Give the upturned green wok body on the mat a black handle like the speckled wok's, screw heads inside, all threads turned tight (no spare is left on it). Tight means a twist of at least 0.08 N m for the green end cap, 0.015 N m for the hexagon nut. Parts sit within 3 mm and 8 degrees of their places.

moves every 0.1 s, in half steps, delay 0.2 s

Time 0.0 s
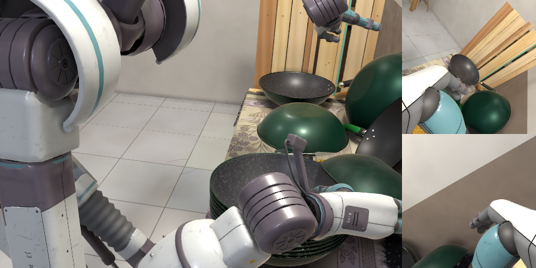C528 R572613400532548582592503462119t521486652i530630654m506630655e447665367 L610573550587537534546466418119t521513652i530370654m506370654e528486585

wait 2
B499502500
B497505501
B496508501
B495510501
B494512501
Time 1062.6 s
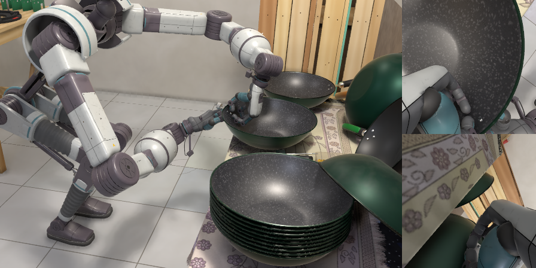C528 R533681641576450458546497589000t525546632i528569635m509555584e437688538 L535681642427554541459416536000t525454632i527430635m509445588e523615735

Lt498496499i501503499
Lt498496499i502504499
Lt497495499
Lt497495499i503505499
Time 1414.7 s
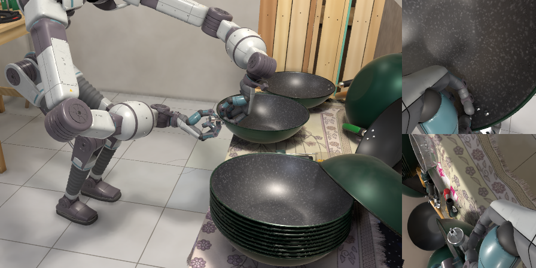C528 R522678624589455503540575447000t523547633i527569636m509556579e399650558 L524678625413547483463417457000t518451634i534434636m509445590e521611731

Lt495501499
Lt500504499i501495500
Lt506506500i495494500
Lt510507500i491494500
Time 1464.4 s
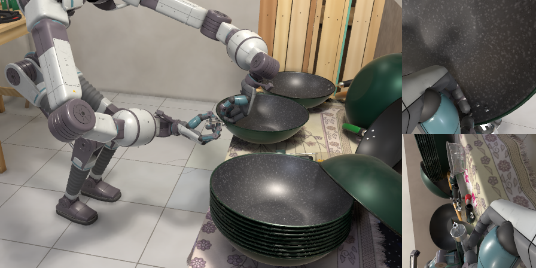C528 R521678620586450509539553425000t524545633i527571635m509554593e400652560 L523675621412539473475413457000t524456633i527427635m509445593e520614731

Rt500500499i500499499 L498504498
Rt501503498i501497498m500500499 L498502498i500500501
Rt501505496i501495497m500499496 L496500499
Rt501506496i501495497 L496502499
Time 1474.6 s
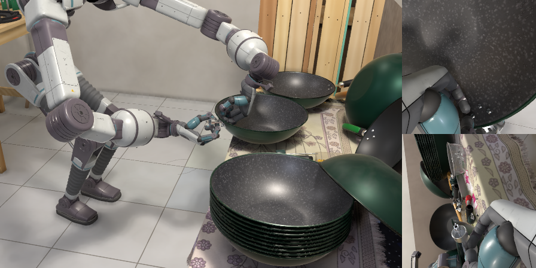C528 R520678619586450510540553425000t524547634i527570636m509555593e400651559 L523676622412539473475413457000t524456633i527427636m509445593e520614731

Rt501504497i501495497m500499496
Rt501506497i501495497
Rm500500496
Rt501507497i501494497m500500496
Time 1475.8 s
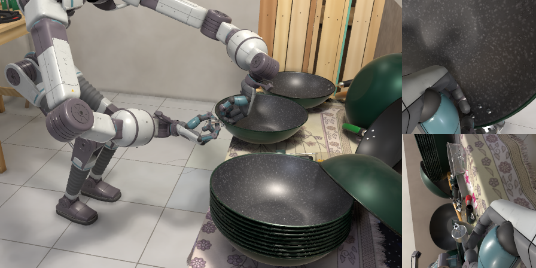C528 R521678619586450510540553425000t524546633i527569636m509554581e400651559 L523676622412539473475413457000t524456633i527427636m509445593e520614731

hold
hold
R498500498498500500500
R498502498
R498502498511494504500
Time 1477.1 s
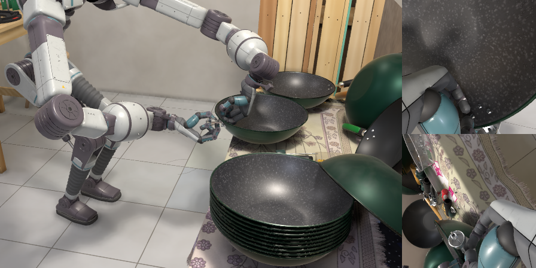C528 R520678619590456509543581461000t524546634i527569636m509555579e393643550 L523676622412539473475413457000t524456633i527427636m509445593e520614731

R498500498531484510500
R498500498520490506500
hold
hold
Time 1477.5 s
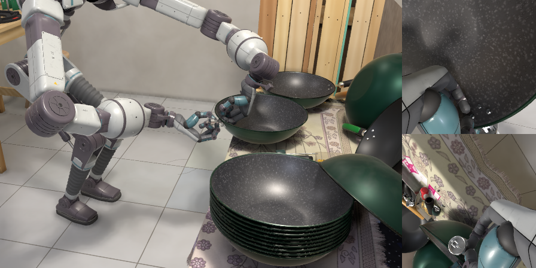C528 R520678619591460509541590484000t524546633i527569636m509555579e389638545 L523676622412539473475413457000t524456633i527427636m509445593e520614731

Rt501505497i501495497
Rt500502499i500498499
Rt500499500i500501500
hold
Rt500498500i500502500
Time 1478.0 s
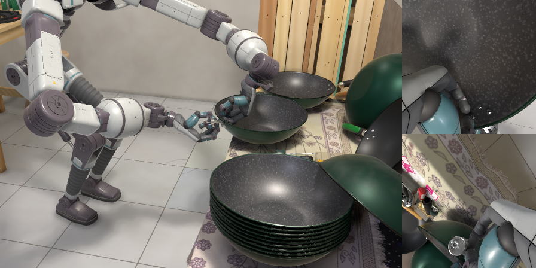C528 R520678619591460510541590484000t524546633i527569636m509555579e389638545 L523676622412539473475413457000t524456633i527427636m509445593e520614731

Rt500498500
Rt500497500i499503500
Rm500499504
Rm500499508
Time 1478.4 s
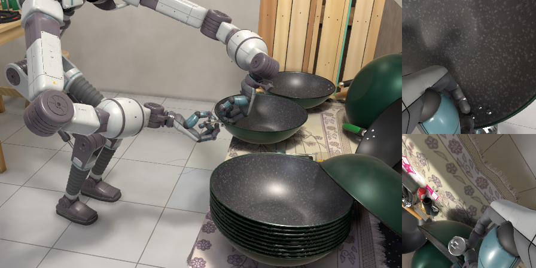C528 R520678619591460510541590484000t524544633i527571636m509555579e389638545 L523676622412539473475413457000t524456633i527427636m509445593e520614731

Rt501500500m500499511
R500500500498500500500i500500499
R500500500487506496500m500500506e514506507
R500500500474514491500
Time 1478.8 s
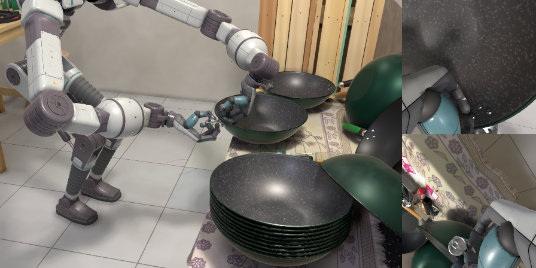C528 R520678619591461510541590484000t524543633i527573636m509554589e389638545 L523676622412539473475413457000t524456633i527427636m509445593e520614731

R500502502467516488500m500500502
R500504502467516488500
R500502500467518488500
R500502500467518488500
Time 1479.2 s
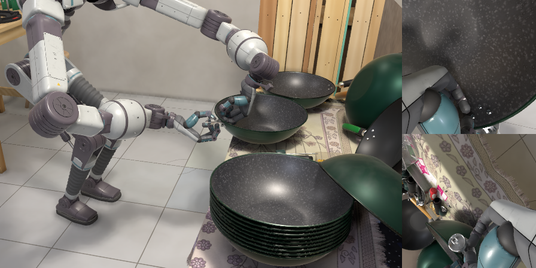C528 R520678619590457510543582463000t524543633i527573635m509554592e393643549 L523676622412539473475413457000t524456633i527427636m509445593e520614731

R502502500467518488500m500501501
R502500500467518488500e524520528
R502500502467516490500
R502500502469516490500
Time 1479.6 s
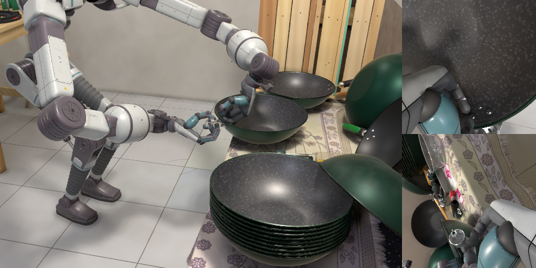C528 R520678619587452510543566438000t524543633i527573635m509554593e397648555 L523676622412539473475413457000t524456633i527427636m509445593e520614731

R502500500480510494500
R502500500493504497500
hold
hold
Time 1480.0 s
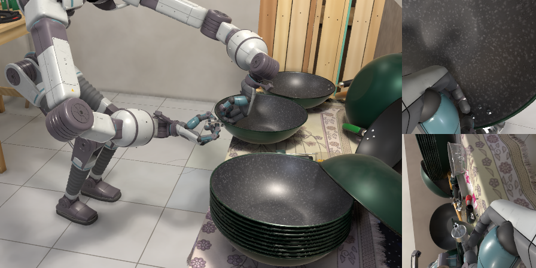C528 R520678619586450512540551424000t524543633i527573635m509555593e400650559 L523676622412539473475413457000t524456633i527427636m509445593e520614731

R498500500t500502500i500499500
R496500501t500505500i501495500
hold
Rt500504500i501495500
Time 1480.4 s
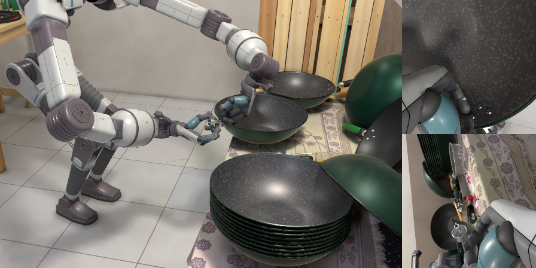C528 R520678619586450511540551424000t524545633i527572635m509555593e400650559 L523676622412539473475413457000t524456633i527427636m509445593e520614731

Rt500504500i500496500
R500500498502500502500t500501500
R500500500515494505500t500501499i500499499m500500499
R500500500528486509500t500502498i500498499m500500496
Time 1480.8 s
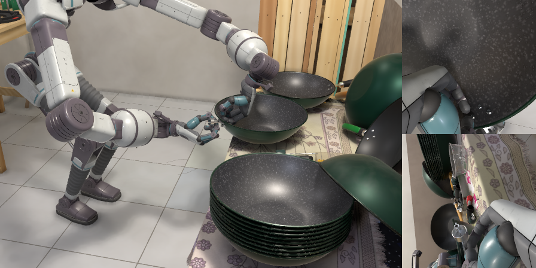C528 R520678619586450511540551424000t524549634i528567636m509555593e400650559 L523676622412539473475413457000t524456633i527427636m509445593e520614731

R498500500533484510500
R498500498533484510500t500502499m500500496e484474471
R498500500533482512500m500500496
R500498500533482512500
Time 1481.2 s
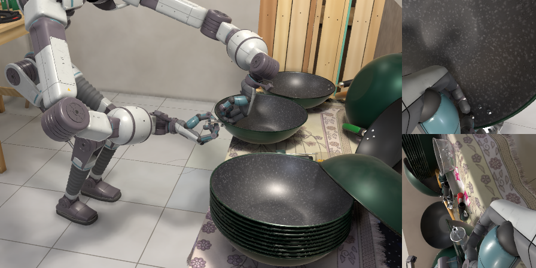C528 R520678619588453509543570443000t524549633i528566635m509555589e396647554 L523676622412539473475413457000t524456633i527427636m509445593e520614731

R498498500533484512500
R498498500533484512500
R500498500533482512500
R500500500531484510500m500500499
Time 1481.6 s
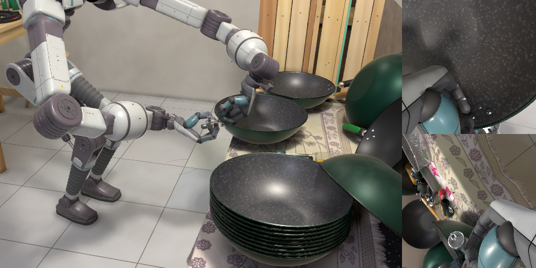C528 R520678619590457508543583465000t524549633i528566635m509555586e392642548 L523676622412539473475413457000t524456633i527427636m509445593e520614731

R500500500518490507500
hold
R500498498500498500500
hold
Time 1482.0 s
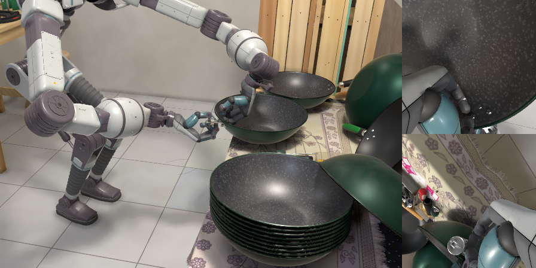C528 R520678619591461509540590484000t524549633i528566635m509555585e389638545 L523676622412539473475413457000t524456633i527427636m509445593e520614731

R500500500
hold
hold
hold
R502500500
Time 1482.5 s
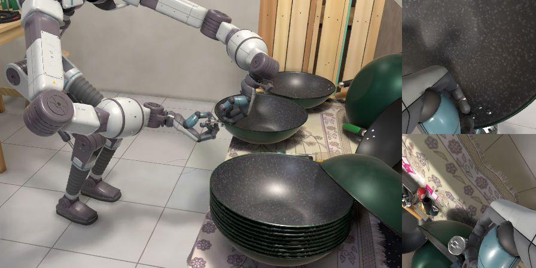C528 R520678619591460510541590484000t524549633i528566635m509555585e389638545 L523676622412539473475413457000t524456633i527427636m509445593e520614731

hold
hold
hold
Ri500500499m500500501
Rt500499500i500503500m500500503
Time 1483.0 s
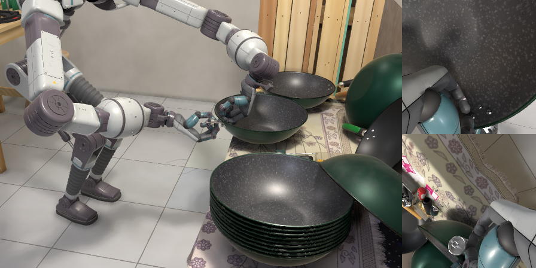C528 R520678619591460510541590484000t524549633i528566635m509555585e389638545 L523676622412539473475413457000t524456633i527427636m509445593e520614731

Rt500496500i499506500m500499506
Rt500495500i499506500m500500506
Rm500499504
Rm500500502
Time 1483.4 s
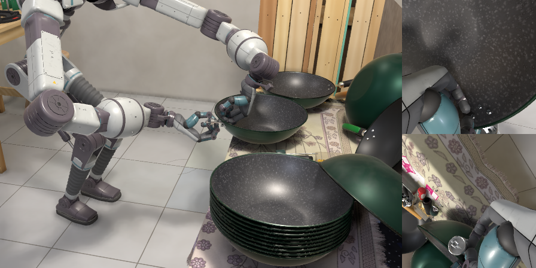C528 R520678619591460510541590484000t524545633i527572635m509554591e389638545 L523676622412539473475413457000t524456633i527427636m509445593e520614731

R500502500493504497500t500499500
R500502500480510494500e517514513
R500502500469514490500
R500500500465516489500
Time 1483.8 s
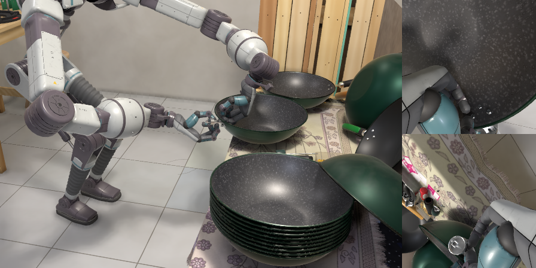C528 R520678619591459509542588477000t524544633i527573635m509554592e391639546 L523676622412539473475413457000t524456633i527427636m509445593e520614731

R500502500465518489500
R500502502467518488500 L500500500
R500502502467518488500
R502502500467518488500
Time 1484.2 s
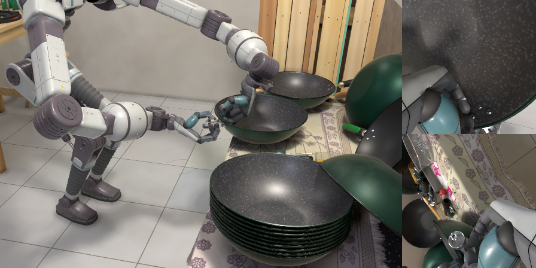C528 R520678619589455510544575450000t524544633i527573635m509554593e395645551 L523676622412539473475413457000t524456633i527427636m509445593e520614731

R502500500467516488500e524518528
R502500500467516488500
R502498502476514491500
hold
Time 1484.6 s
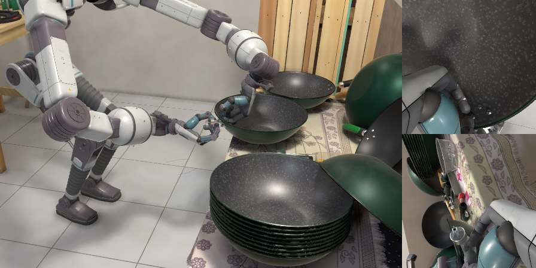C528 R520678619586450511541555428000t524544633i527573635m509554593e399649557 L523676622412539473475413457000t524456633i527427636m509445593e520614731

hold
R500500498500500500500
hold
Rt500503500i500497500 L497498496
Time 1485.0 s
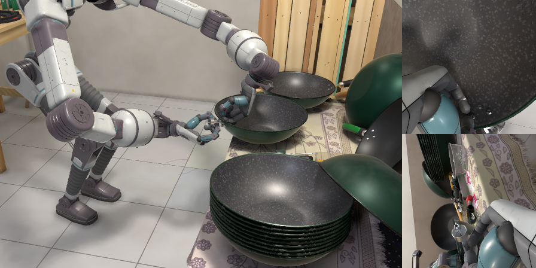C528 R520678619586449511540551424000t524544633i527573635m509554593e400650559 L523676622412539473475413457000t524456633i527427636m509445593e520614731

R502500502t500505500i500496500 L492492489500498500500
Ri500496500 L489490488
Rt500504500i500496500 L493494493500498500500
Rt500500499i500499499 L495500497
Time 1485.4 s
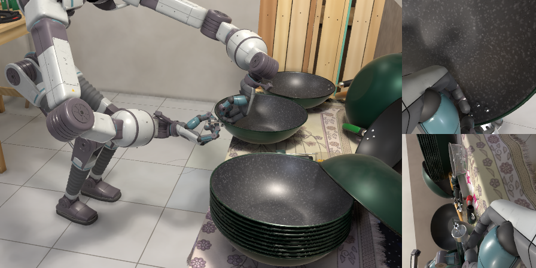C528 R520678619586449511540551424000t524547633i527570635m509554593e400650559 L522675620412539472475413457000t524456633i527427636m509445593e520614731

Rt501502498i501497498m500500498
Rt501505497i501495497m500499496 L498502498
L498500498
Rt501506497i501494497m500500496
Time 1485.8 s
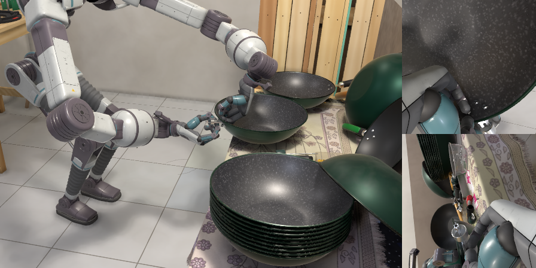C528 R520678619586450511540551424000t524547633i527570635m509554591e400650559 L521675620413539471475413457000t524456633i527427635m509445593e520614731

Rm500500496
Rm500500496
Rm500500496
hold
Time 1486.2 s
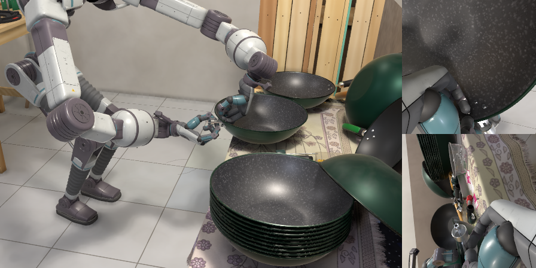C528 R520678619586449511540551424000t524547633i527570635m509554585e400650559 L521675620413539471475413457000t524456633i527427635m509445593e520614731

R500500500509496502500m500500496 Li500499501
R500500500522490506500
R498498500531486510500
R498498500533484512500m500501498
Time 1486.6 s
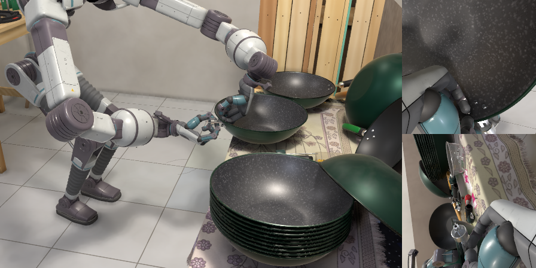C528 R520678619586450510542557429000t524547633i527569635m509554581e399650557 L521675620413539471475413457000t524456633i527427635m509445593e520614731

R498500500533482512500
R500500500533482512500e486472470
R500498500533484512500m500501499
R498498500533484512500 Li499499501
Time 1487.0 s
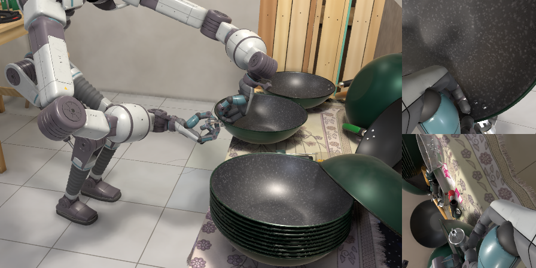C528 R520678619589455509544578455000t524547633i527569635m509555579e395645552 L521675620413539471475413457000t524456633i527427635m509445593e520614731

R498498500533482510500
R500498500533482510500
R500498500526486509500
hold
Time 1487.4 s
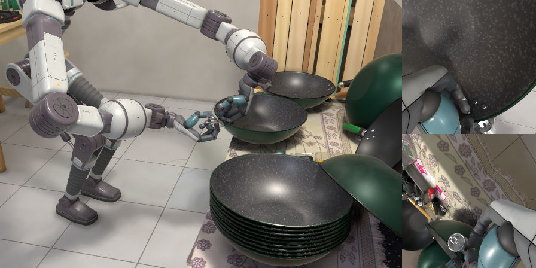C528 R520678619591460509541589481000t524547633i527569635m509555579e390640546 L521675620413539471475413457000t524456633i527427636m509445593e520614731

hold
hold
Rt501505498i501496498 L500500500
R500500500498500498500t500502499i500499499 L502500502
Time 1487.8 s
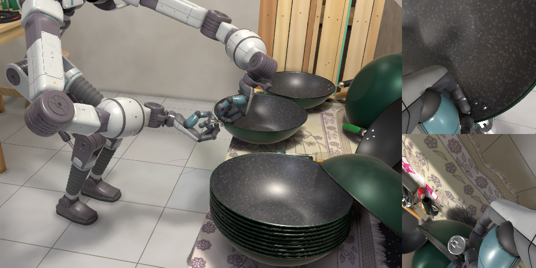C528 R520678619591460509541590484000t524547633i527569635m509555579e389638545 L521675620413539471475413457000t524456633i527427636m509445593e520614731

R500502500485506495500t500499500i500501500
R500502498472514493500e520516518 L503500504i500501500
R500502500467516490500t500498500i500501500 L503506505i500501499
R500502500467516488500t500497500i499503500m500499504 L504510507
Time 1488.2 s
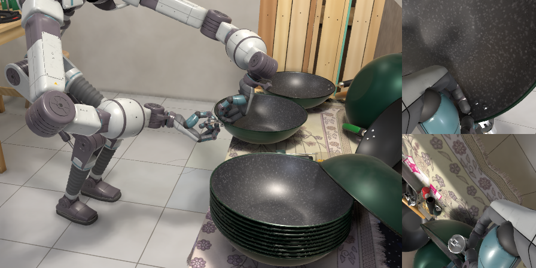C528 R520678619590458510542585469000t524546633i527570635m509555579e391640547 L522675620413539471475413457000t524456633i527427636m509445593e520614731

R500502500467518488500m500499508
R500500500467518488500m500498509
R502502502467518488500m500500509 L500500500
R502502500467518488500m500500506
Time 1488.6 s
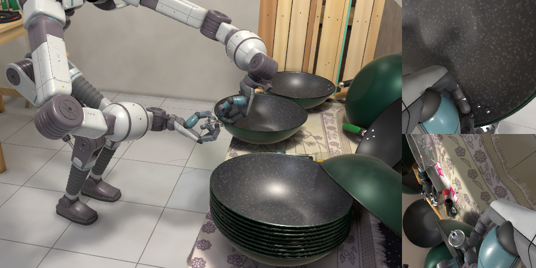C528 R520678619588454510544573447000t524544633i527573635m509554586e395645552 L522676621413539471475413457000t524456633i527427635m509445593e520614731

R502500500467516488500m500501504e525518525
R502500500469516490500
R502500500482510493500
hold
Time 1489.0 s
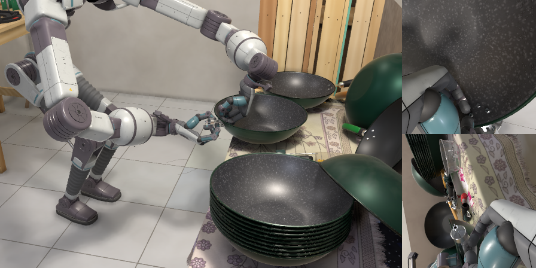C528 R520678619586450511541553426000t524543633i527573635m509554592e400650558 L522676621413539471475413457000t524456633i527427635m509445593e520614731

Rm499500501
hold
Rt500502500i500498500 L500500500
Rt501505500i501495500 L497494496
R498500498 L496490493
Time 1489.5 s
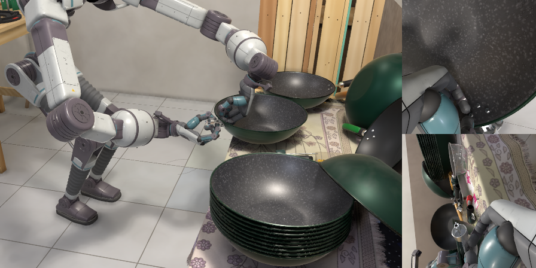C528 R520678619586449511540551424000t524544633i527572635m508554593e400650559 L522676621413539471475413457000t524456633i527427635m509445593e520614731

Rt500504500i500495500 L496492491
Rt500499500i500499500 L495498495
Rt500501498i500497498m500500499
R500500500502500502500t501504497i501495497m501499496 L498502500
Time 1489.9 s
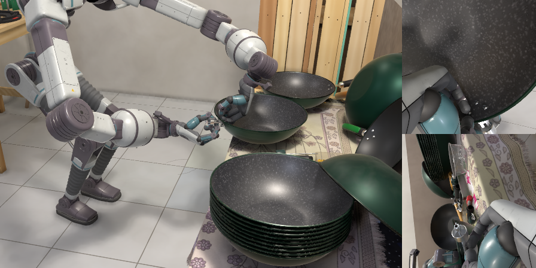C528 R520678619586449511540551424000t524546634i527569636m508554593e400650558 L521675620413539471475413457000t524456633i527427635m509445593e520614731

R500500500513494505500t501506497i501495497 L496502499
R500500502526486509500m500500496
R500498502533484510500t501507497i501494497m500500496 Li500499501
R500498500533484510500m500500496
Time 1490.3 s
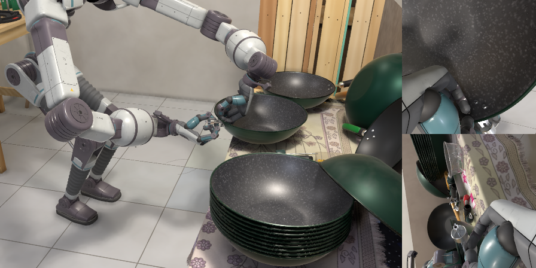C528 R520678619587452510542563435000t524546633i527569636m509554588e398649556 L521675620413539471475413457000t524456633i527428635m509445593e520614731

R500498500533484512500m500500496
R500498500533482512500e485470468
R500498500533482512500m500500496
R500498500533482512500 Li499498501
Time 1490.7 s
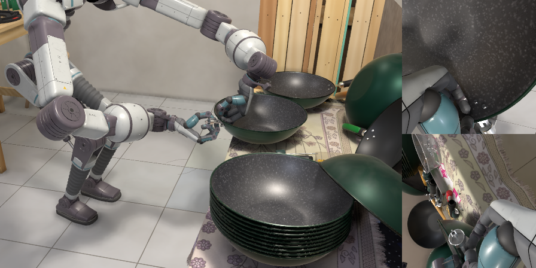C528 R520678619589455509544578455000t524546633i527569636m509554584e394644551 L521675620413539471475413457000t524456633i527428635m509445593e520614731

R498498500533484510500m500500496 Li499498502
R500498500531484510500
R500498500518490507500m500501498
R500500500505496503500
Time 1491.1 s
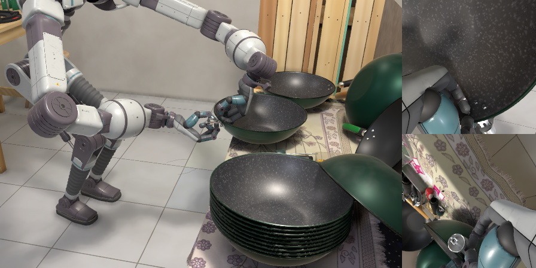C528 R520678619591460509541589481000t524546633i527569636m509554580e390639545 L521675620413539471475413457000t524456633i527427635m509445593e520614731

hold
hold
Rt501505498i501495497m500501500 L500500500
R502500498498500498500t500502499i500498499 L502498502i500499500
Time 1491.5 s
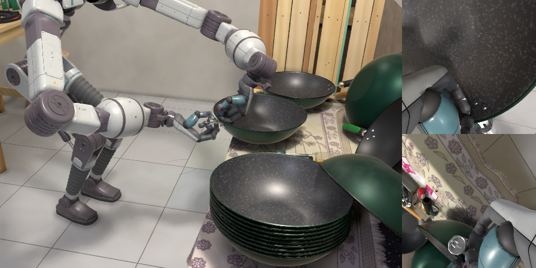C528 R520678619591461510541590484000t523546633i527569636m509555579e390638544 L521675620413539471475413457000t524456633i527427636m509445593e520614731

R502500498487506495500t500499500i500501500m500499500
R500502500474514491500m500499500 L502500500i500500499
R498502502467516490500t500498500i500501500e522522526 Li500501499
R500502500465516491500t500497500i499504500m500500503
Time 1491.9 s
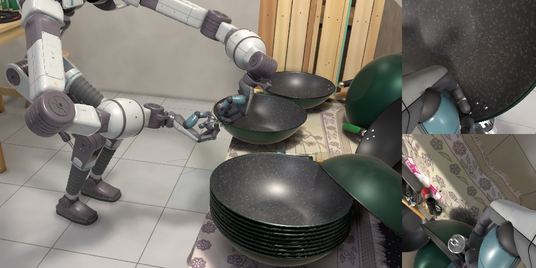C528 R520678619590458509543585470000t523546633i527570636m509554579e391640546 L521675620413539471475413457000t524456633i527426636m509445593e520614731

R502500500467518488500t501498500m500500507
R500504500467518488500m500498509
R500502500467518488500m500499509
R502502500467518488500m500500507
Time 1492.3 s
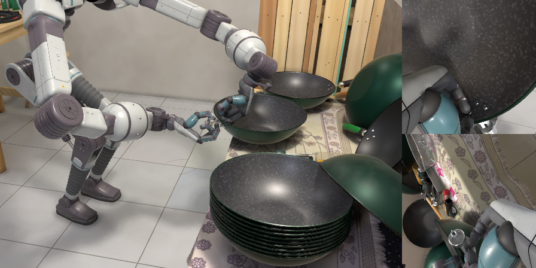C528 R520678619588454510543571444000t524543633i527573636m509553587e395645552 L521675620413539471475413457000t524456633i527427635m509445593e520614730

R502500502467516488500m500502504
R502500500469516490500m500501502e523516524
R502500500482510493500m500501501
hold
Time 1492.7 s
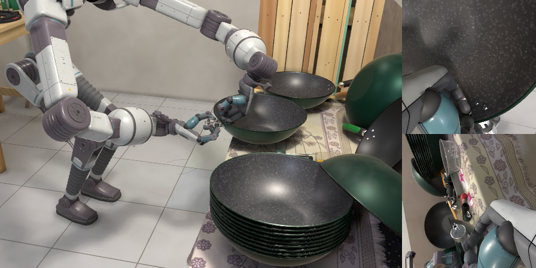C528 R520678619586450511540552425000t524543633i527574636m509554592e399650558 L521675620413539471475413457000t524456633i527427635m509445593e520614730

hold
hold
R498500498500500500500t500501500i500498499 L498500498
Rt500505500i501494499
R498500498i501495500 L498500498
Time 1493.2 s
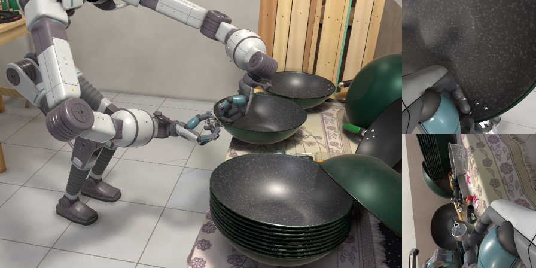C528 R520678619586449511540551424000t524544633i527573635m509555592e400650558 L521675620413539471475413457000t524456633i527427635m509445593e520614730

Ri501495500 L498500498
Rt500499500i500499500
R500500500502498502500t500501499i500498498m500500499 L498502498
R500500500513492505500t501504497i501496497m500499496 L496502499
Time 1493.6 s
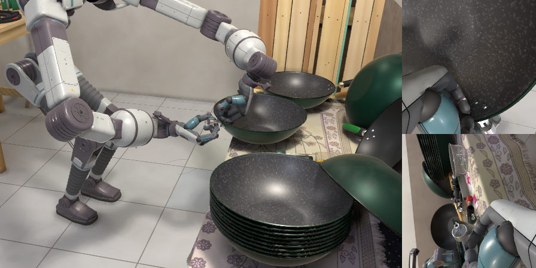C528 R519678619586450511540552424000t524546633i527569636m509555592e400650558 L520675619413539471475413457000t524456633i527427635m509445593e520614730

R500500500526488509500t501505497i501495497
R500498500533484510500m500500496 Li500500501
R498498500533484512500t501506497i501494497m500500496
R498498500533484512500m500500496
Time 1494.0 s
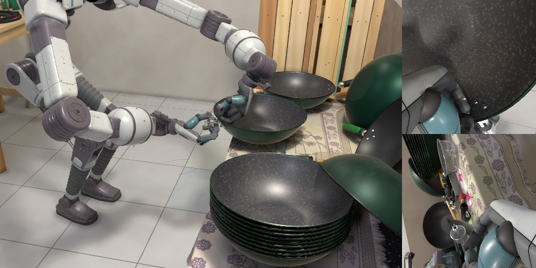C528 R520678619587452510543565437000t524546633i528569635m509554589e397647555 L520675619413539471475413457000t524456633i527428635m509445593e520614730

R498500500533482512500m500500496
R500498500533482512500m500500496e485468468 Li500499501
R500498500533484512500
R500498500533484510500m500500496
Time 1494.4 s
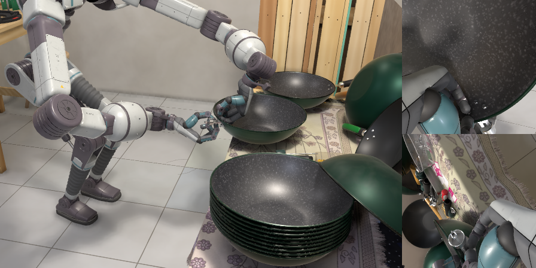C528 R519678619590457509543581462000t524546633i528569635m509554584e393642549 L520675619413539471475413457000t524456633i527428635m509445593e520614730

R500498500531484510500 Li499499501
R500498500520488506500
Rm500502498
hold
